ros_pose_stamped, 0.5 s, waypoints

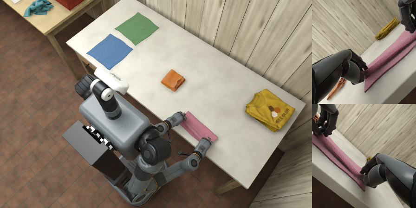R 375 -319 827, 52 -4 -85, 85 8 52, 0, tips 17 44 121, 25 59 126, 6 56 125, -13 50 121. L 402 -116 832, 53 -2 -85, -83 19 -52, 0, tips 18 -44 120, 25 -61 125, 6 -57 124, -13 -52 121. Base. Camera -95 -410 2230, 30 32 -90, 66 -75 -4
right_pose: {position: {x: 0.3748, y: -0.3189, z: 0.8270}, orientation: {x: 0.655, y: 0.705, z: 0.171, w: 0.211}}
right_gripper: {position: 0.0000}
right_thumb: {thumb_x: 0.0173, thumb_y: 0.0440, thumb_z: 0.1209}
right_index: {index_x: 0.0245, index_y: 0.0586, index_z: 0.1256}
right_middle: {middle_x: 0.0056, middle_y: 0.0565, middle_z: 0.1249}
right_ring: {ring_x: -0.0128, ring_y: 0.0500, ring_z: 0.1208}
left_pose: {position: {x: 0.4016, y: -0.1161, z: 0.8323}, orientation: {x: -0.610, y: 0.743, z: -0.183, w: 0.205}}
left_gripper: {position: 0.0000}
left_thumb: {thumb_x: 0.0182, thumb_y: -0.0436, thumb_z: 0.1204}
left_index: {index_x: 0.0247, index_y: -0.0609, index_z: 0.1252}
left_middle: {middle_x: 0.0056, middle_y: -0.0574, middle_z: 0.1242}
left_ring: {ring_x: -0.0130, ring_y: -0.0523, ring_z: 0.1209}
base: {forward: 0.0000, left: 0.0000, turn_left: 0.000}

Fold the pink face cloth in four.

right_pose: {position: {x: 0.3719, y: -0.3211, z: 0.8210}, orientation: {x: 0.658, y: 0.701, z: 0.171, w: 0.217}}
right_thumb: {thumb_x: 0.0214, thumb_y: 0.0727, thumb_z: 0.1047}
right_index: {index_x: 0.0225, index_y: 0.0338, index_z: 0.1143}
right_middle: {middle_x: 0.0056, middle_y: 0.0448, middle_z: 0.1193}
right_ring: {ring_x: -0.0130, ring_y: 0.0505, ring_z: 0.1207}
left_pose: {position: {x: 0.4009, y: -0.1151, z: 0.8247}, orientation: {x: -0.609, y: 0.743, z: -0.182, w: 0.210}}
left_thumb: {thumb_x: 0.0215, thumb_y: -0.0697, thumb_z: 0.1060}
left_index: {index_x: 0.0228, index_y: -0.0369, index_z: 0.1148}
left_middle: {middle_x: 0.0056, middle_y: -0.0473, middle_z: 0.1190}
left_ring: {ring_x: -0.0132, ring_y: -0.0529, ring_z: 0.1209}
